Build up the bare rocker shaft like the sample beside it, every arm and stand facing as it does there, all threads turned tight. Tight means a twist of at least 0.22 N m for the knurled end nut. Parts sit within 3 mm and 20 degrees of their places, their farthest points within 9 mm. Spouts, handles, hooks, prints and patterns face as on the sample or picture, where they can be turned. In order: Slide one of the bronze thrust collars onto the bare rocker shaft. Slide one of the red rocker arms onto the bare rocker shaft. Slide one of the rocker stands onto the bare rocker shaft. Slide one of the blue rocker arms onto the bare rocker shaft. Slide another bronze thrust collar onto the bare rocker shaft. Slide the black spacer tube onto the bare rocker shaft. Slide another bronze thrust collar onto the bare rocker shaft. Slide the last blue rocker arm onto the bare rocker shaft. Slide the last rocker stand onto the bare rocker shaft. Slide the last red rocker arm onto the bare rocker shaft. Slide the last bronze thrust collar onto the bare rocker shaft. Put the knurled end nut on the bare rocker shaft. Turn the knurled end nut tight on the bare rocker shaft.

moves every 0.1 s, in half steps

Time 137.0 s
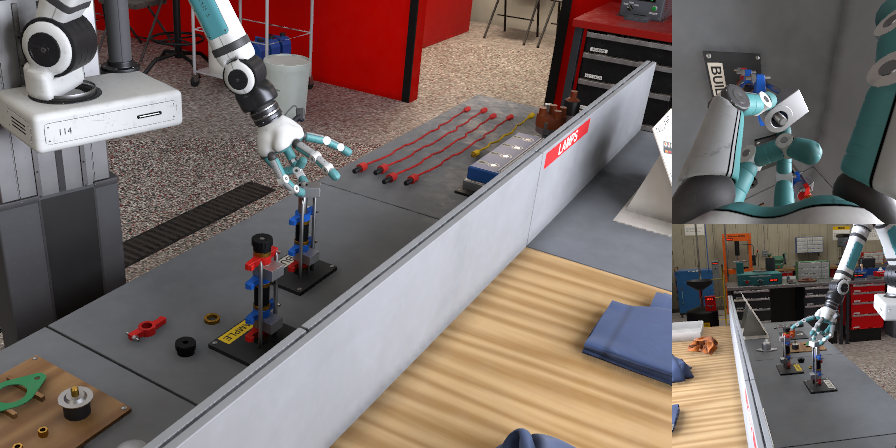C526 R489657612550586490509484402091t500473647i608465632m567592632r488516647l520506593e405518629

R501502503500498489500t500506499r499501498
R501504503497500486500t500508499
R499506502495506479500t500509498r501498497
R499506502495514479500t500509497r503495497
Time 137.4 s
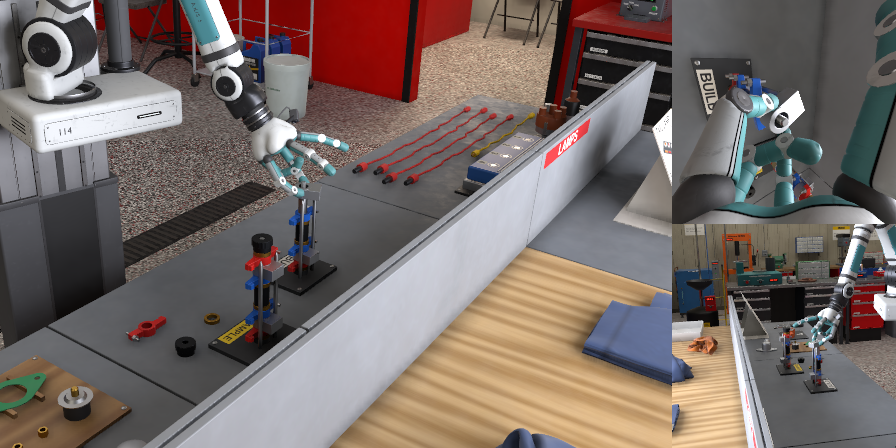C526 R489657613561579487504481402092t500476647i608465632m567592632r486520647l520506593e405518629

R500504500496524488500t500507496r505491497
R503502499498532495500
R503504499499536497500
R502504501500536500500
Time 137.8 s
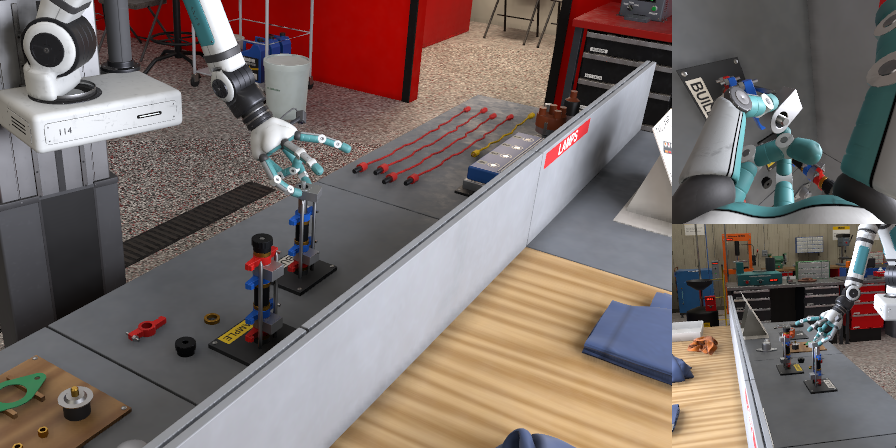C526 R489657613559576472480480404091t500476647i608465632m567592632r486519647l520506593e408519633

R501504503500536500500
R502504501499532497500
R502510501495524496500t500499500r503496499
R500516500494516493500r504494498
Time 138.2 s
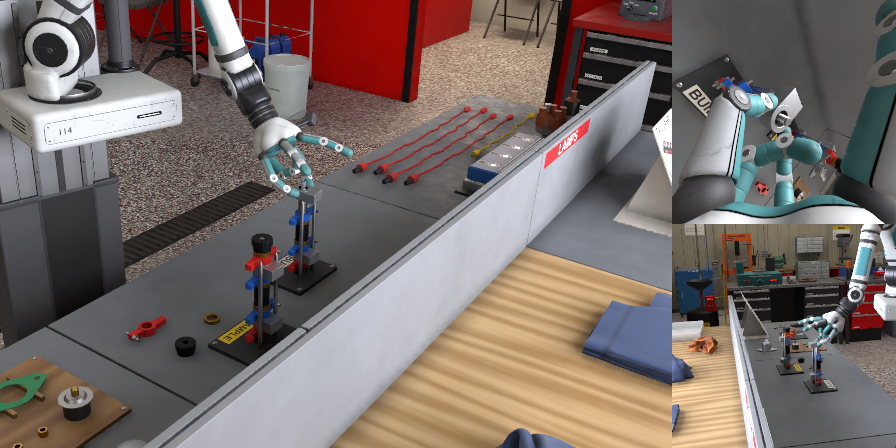C526 R488658613553573458460479411092t500474647i608465632m567592632r487518648l520506593e411521637

R500522500492508493500r505492497
R502528501493502491500t500504498r505492496
R504532501493500491500t500508497r504492496
R503532503493500491500t500511496r503493496
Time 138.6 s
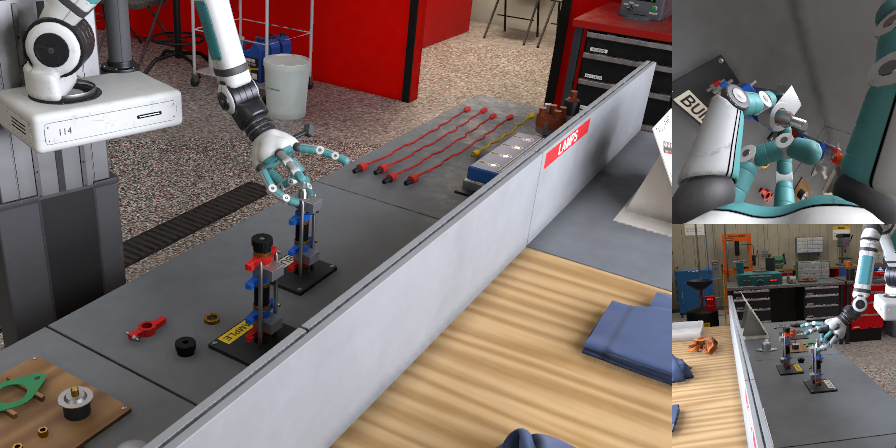C526 R488664613557567453456477413091t500473647i608465632m567592632r489516647l520506593e418526640

R503526503495500492500
R502518501496500494500
R503510499t500503499r499498499
Rr498497499
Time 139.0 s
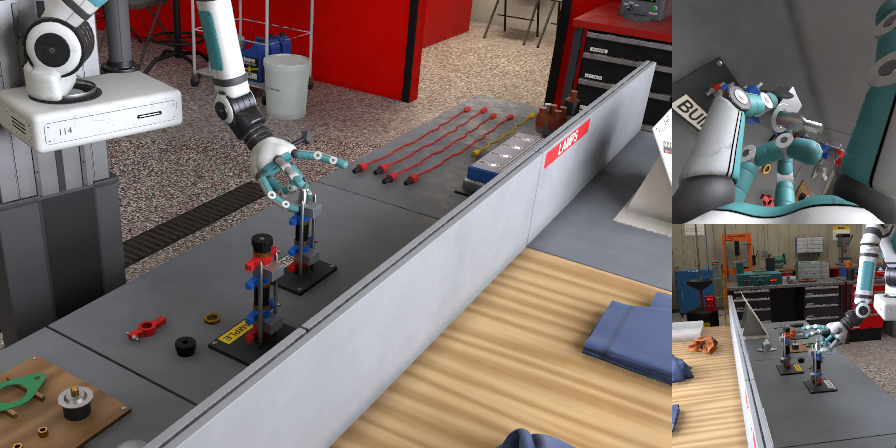C526 R488667613560564452455476414092t500474647i608465632m567592632r488519647l520506593e423530641

Rt500504499r497495499
Rt500506498r498493498
Rt500487499r494506499
Rt500483500r495508500
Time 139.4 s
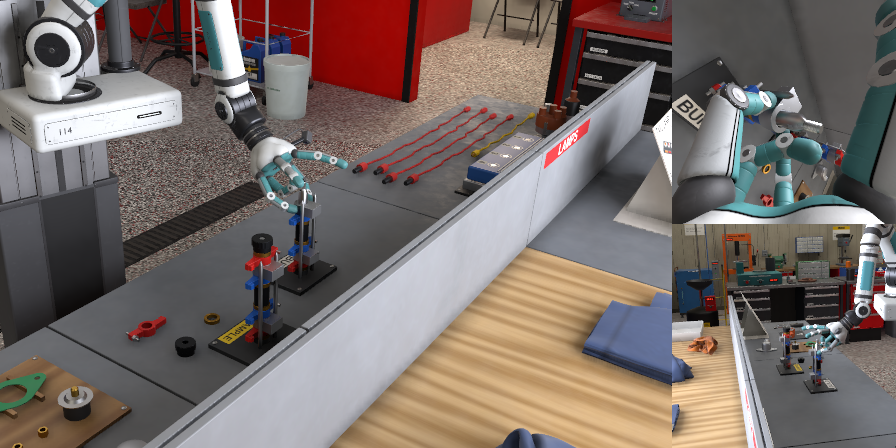C526 R488667613560564452455476414097t500469647i608465632m567592632r484519646l520506593e423530641

Rt500484499r497508499
Rt500479500r495511501
Rt500479499r493511501
Rt500485500r492511501
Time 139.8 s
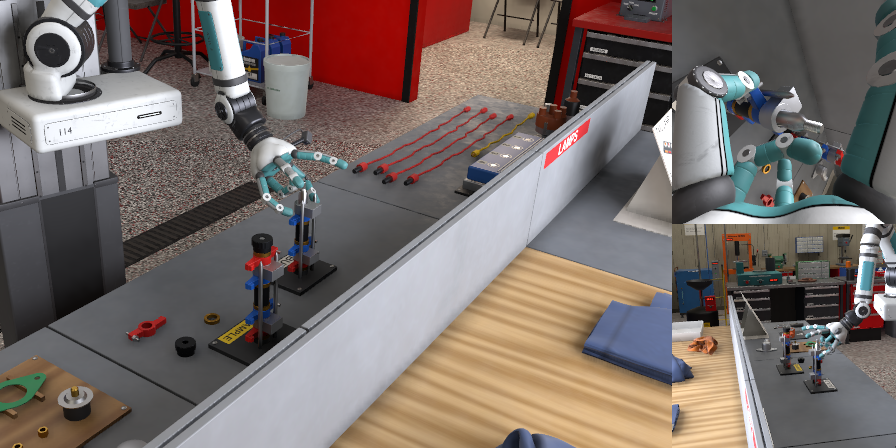C526 R488667613560564452455476414124t500443646i608465632m567592632r478532647l520506593e423530641

Rt500494500r491511501
Rr491511500
Rt500501500r492510499
Rr494508499
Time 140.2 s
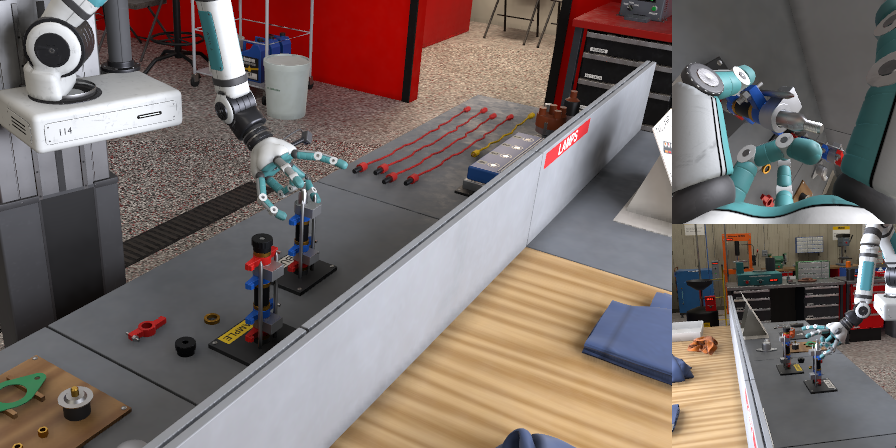C526 R488667613560564452455476414136t500440647i608465632m567592632r468544647l520506593e423530641

Rr496505499
hold
hold
R492498510
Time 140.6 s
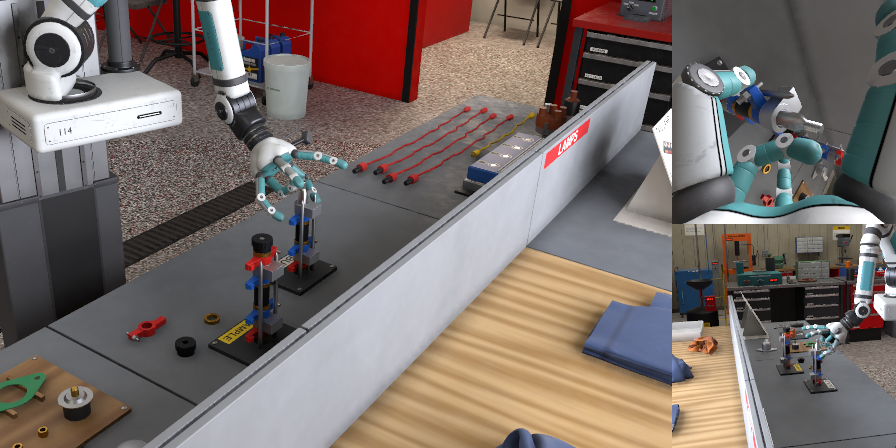C526 R488667613560564452455476414139t500441646i608465632m567592632r465548647l520506593e423530641

R478494518
R468492522502502501500
R459492517506506502500
R446494497513520505500
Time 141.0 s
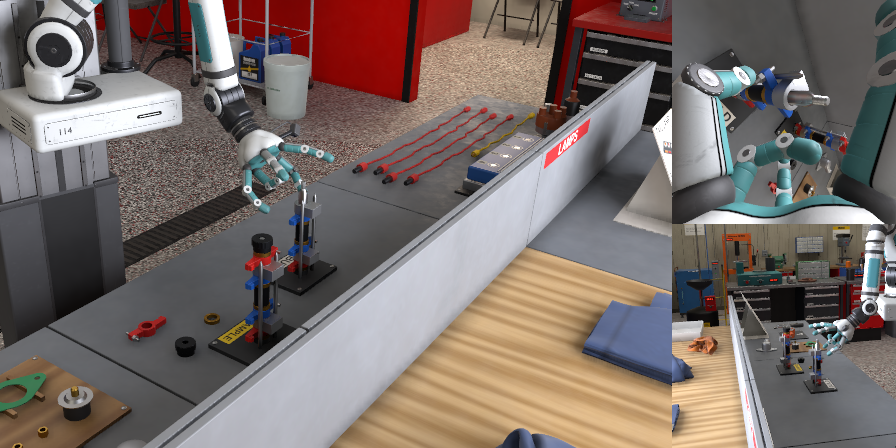C526 R479665617557566451452479415139t500441646i608465632m567592632r465548647l520506593e419527644

R436498472519536505500
R436502461524544505500
R441504458528546504500
R446506461529548502500
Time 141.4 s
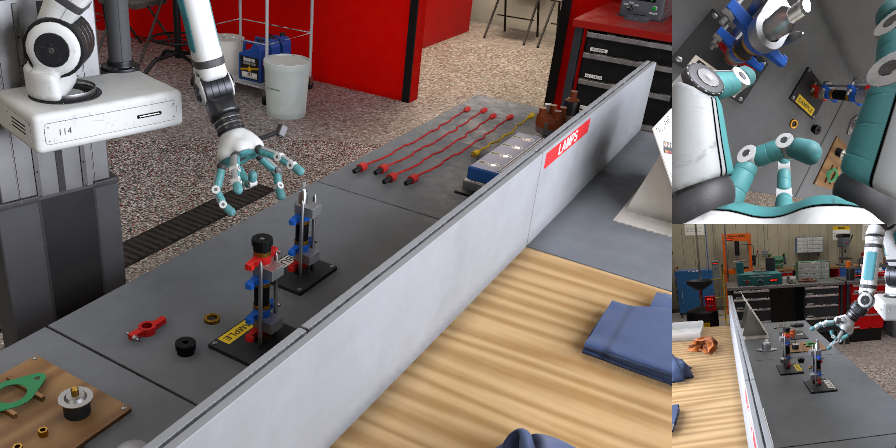C526 R464665609539577450427492432139t500441646i608465632m567592632r465548647l520506593e411521640

R452510463526550499500
R460512466526550499500
R464512465527550497500
R464514465526550495500
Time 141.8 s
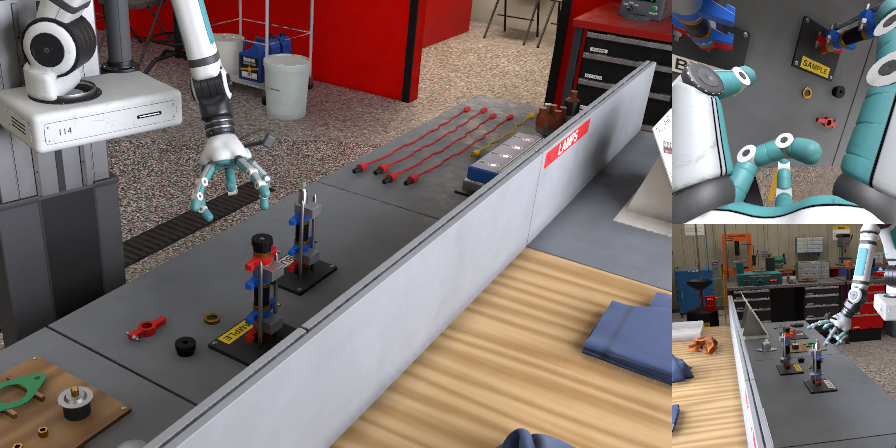C526 R454668601522586455407505464139t500441646i608465632m567592632r465548647l520506593e407519634

R465516468524550494500
R469516469524548494500
R472518468524548494500
R473520469522550491500
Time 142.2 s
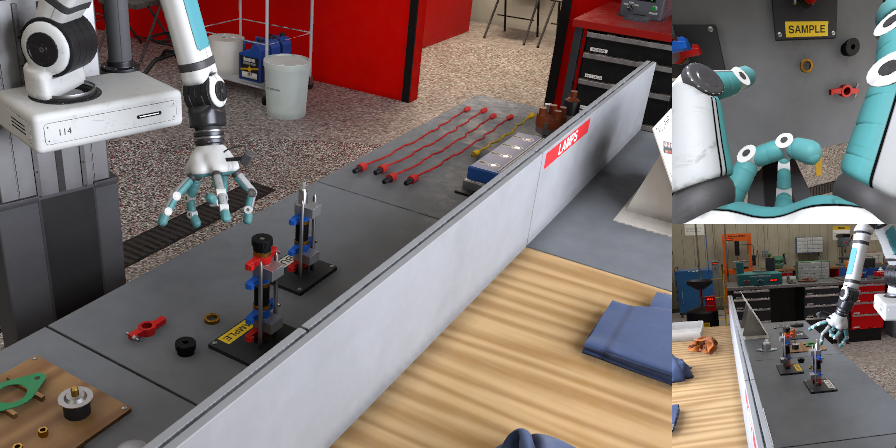C526 R446671594512593465401514503139t500441646i608465632m567592632r465548647l520506593e405518627

R475522469522550491500
R475524469521550491500
R475526469521550491500
R475526469519552490500
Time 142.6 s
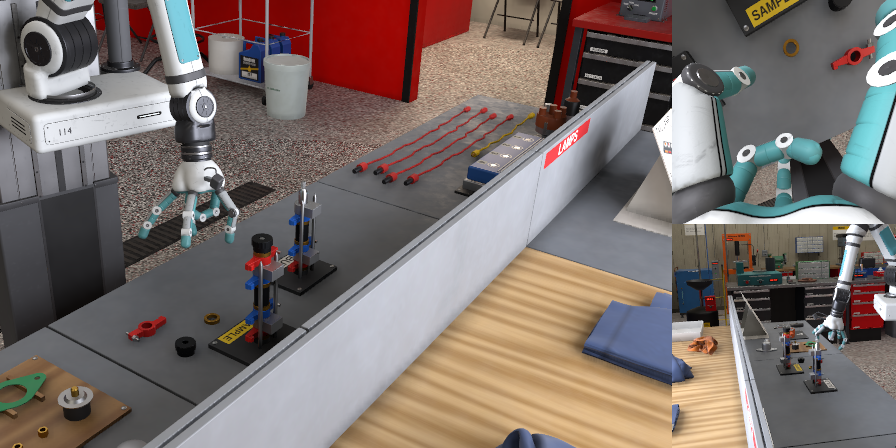C526 R440677588508597477412518543139t500441646i608465632m567592632r465548647l520506593e406520618

R478526468519552490500
R478526468517550489500
R478526468515550489500
R478528468515552489500
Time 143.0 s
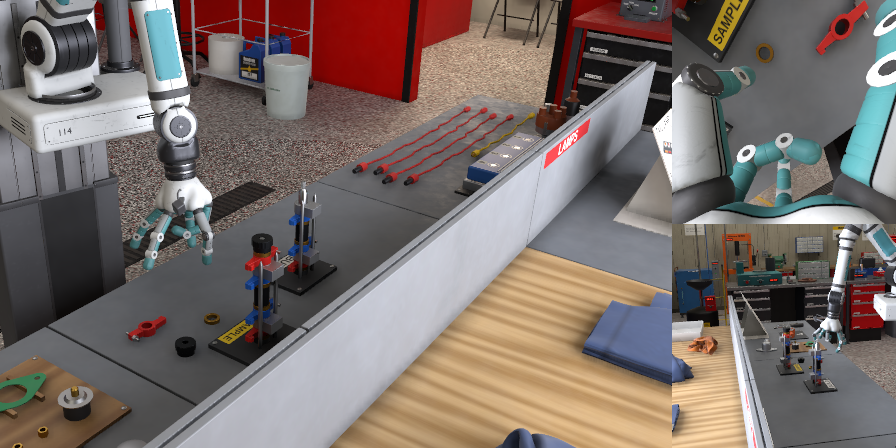C526 R434683581510599486437517576139t500441646i608465632m567592632r465548647l520506593e406523608

R479528466515552489500
R479526466511548487500
R478526468509546488500
R477526466509548488500
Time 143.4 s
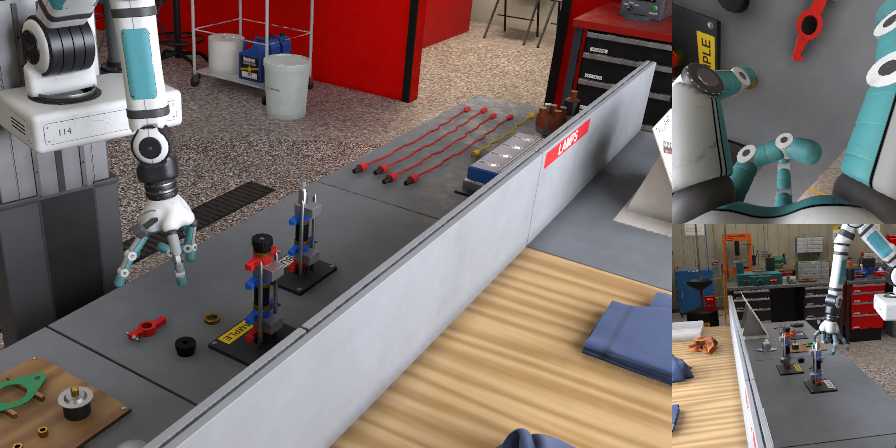C526 R429689574515598491471513595139t500441646i608465632m567592632r465548647l520506593e405528598

R474528462507552488500
R469530458504554489500
R466530455504554489500
R466526455502550488500
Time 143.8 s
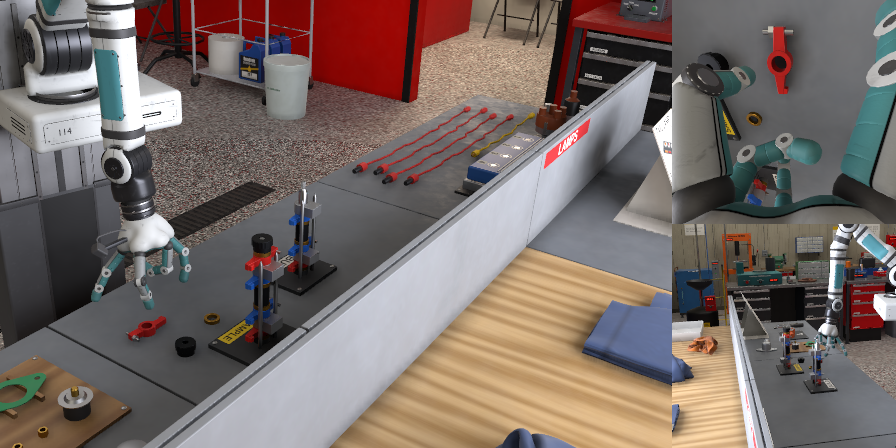C526 R422695565520597488513510599139t500441646i608465632m567592632r465548647l520506593e401533587

R467524458502546490500
R472520466500536494500
R481516476499524497500
R490510488498512499500
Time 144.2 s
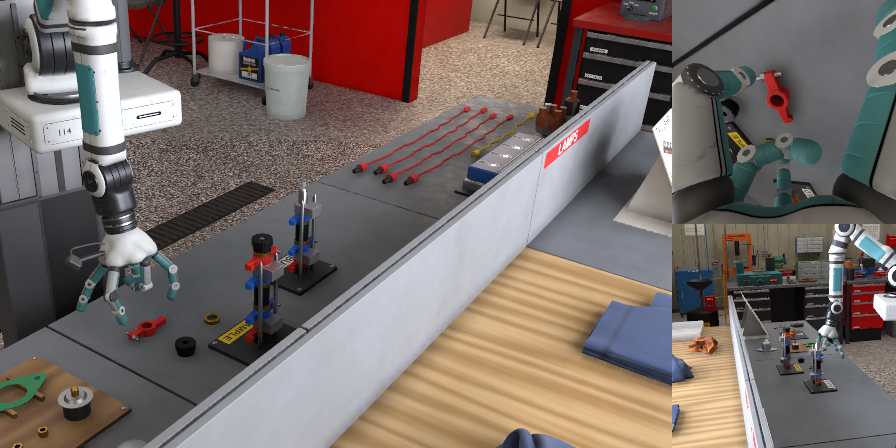C526 R416699558522596483536508593139t500441646i608465632m567592632r465548647l520506593e398537580

hold
R502502501
hold
hold
R504512500
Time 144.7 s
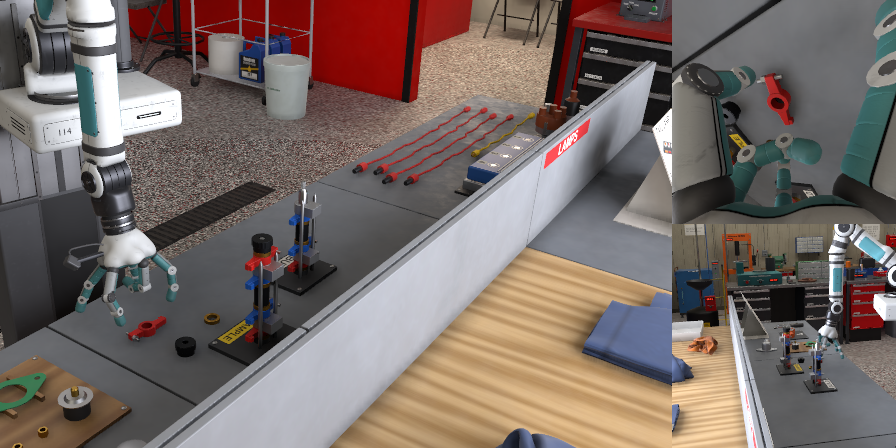C526 R415699557522596482537509593139t500441646i608465632m567592632r465548647l520506593e397538579

R509524499
R509532499
R507536498
R504532500
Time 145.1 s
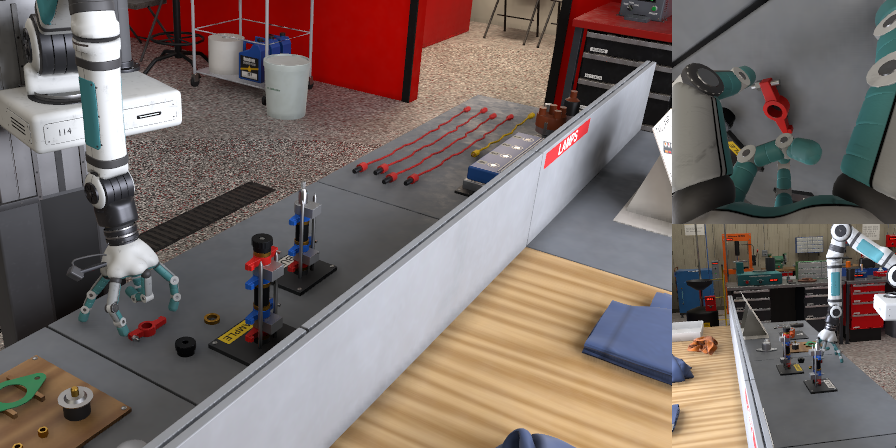C526 R416705557521596483537509593139t500441646i608465632m567592632r465548647l520506593e400543575

R502524501
R502518501m500499501
Ri498501502m500498502
Ri497502503m500497503
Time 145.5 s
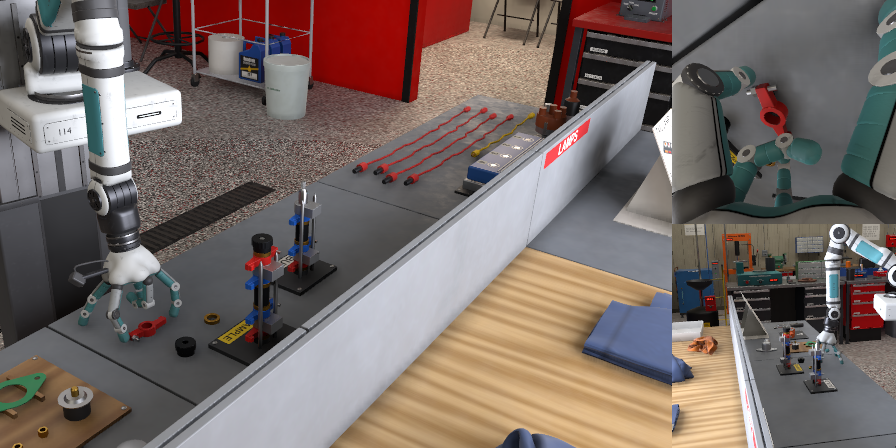C526 R417707557519597485537508593140t500441646i610464631m568594630r465548647l520506593e401545574

Ri496502504m499495504
Rt500502500i497502503m500497502r502497500
Rt500510500m499496503r509488500
R501510503494500493500m499495503
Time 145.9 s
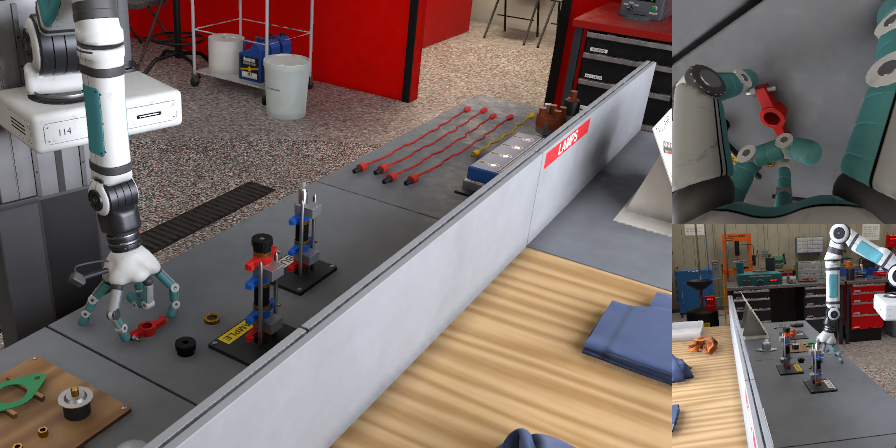C526 R417707557518597485537507593131t500447647i609464631m567593631r470542647l520506593e401545574

Ri496502503m499494503r507490500
Rt500504500i496503503r506492500
Rt500507499i496504503m499493503r507489498
Rt500511499i496505503m500493504r508487498
